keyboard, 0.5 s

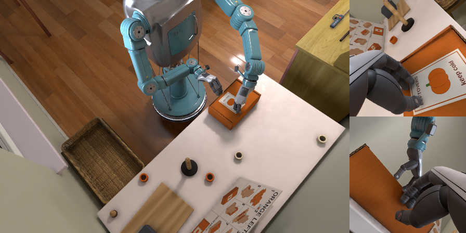R 116 1168 686, 44 56 -70, 40 -82 -41, 15, tips 15 32 125, 21 61 125, 4 61 125. L 211 1128 580, 6 100 -3, 49 0 87, 24, tips 15 -27 124, 21 -66 125, 4 -66 125. Base. Camera 2021, -10 90 43, 99 11 0

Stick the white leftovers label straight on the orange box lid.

R> a2 s3 x1 L> a3 r1 w1 q1 z5
